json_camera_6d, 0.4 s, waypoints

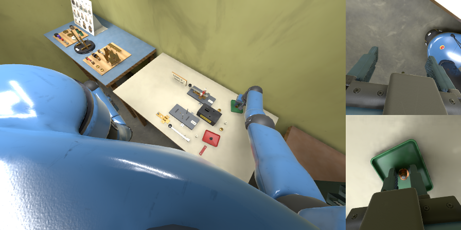R 515 -77 913, 8 28 96, 89 40 -19, 27. L -451 -56 839, 0 43 90, 93 34 -16, 94. Base. Camera 815, 0 -43 -90
{"right": {"position": [0.515, -0.077, 0.913], "rotation": [0.440, -0.871, 0.218, 0.894, 0.404, -0.193], "gripper": 0.027}, "left": {"position": [-0.451, -0.056, 0.839], "rotation": [0.375, -0.836, 0.400, 0.927, 0.338, -0.162], "gripper": 0.094}, "base": [0.000, 0.000, 0.000]}

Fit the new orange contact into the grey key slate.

{"right": {"position": [0.514, -0.076, 0.915], "rotation": [0.440, -0.871, 0.218, 0.894, 0.403, -0.194], "gripper": 0.000}, "left": {"position": [-0.451, -0.056, 0.838], "rotation": [0.375, -0.837, 0.400, 0.927, 0.338, -0.162], "gripper": 0.094}, "base": [0.000, 0.000, 0.000]}
